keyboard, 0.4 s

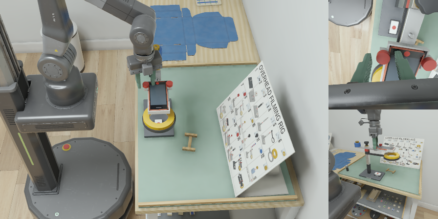R -72 996 1002, 0 100 0, 95 0 30, 40. Base. Camera 1285, -1 75 66, 100 1 0

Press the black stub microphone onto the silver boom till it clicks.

> r6
